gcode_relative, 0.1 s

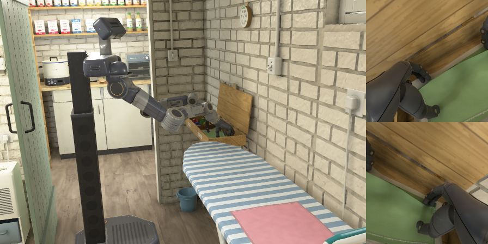R 661 -74 17, 6 14 -99, 100 -1 6, 41, tips 16 19 124, 23 73 125, 6 78 124, -10 40 64, -21 39 58. L 661 103 18, 5 -14 -99, -100 -1 -5, 59, tips 16 -7 124, 24 -79 125, 6 -83 125, -10 -40 65, -21 -39 59. Base. Camera -1 -1911 651, 22 94 -26, 97 -23 -3

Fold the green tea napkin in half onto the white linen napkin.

T1 G91 G1 X2.0 Y0.1 Z-0.1 A0.0 B0.0 C0.0 S47.8
T1 M100 (thumb) 0.8 7.7 -0.2
T1 M100 (index) -0.3 -7.7 -0.2
T1 M100 (middle) 0.0 -4.7 -0.7
T1 M100 (ring) 0.0 0.5 -1.3
T2 G91 G1 X1.4 Y0.2 Z0.1 A0.0 B0.0 C0.0 S55.6
T2 M100 (thumb) -0.2 -1.5 0.0
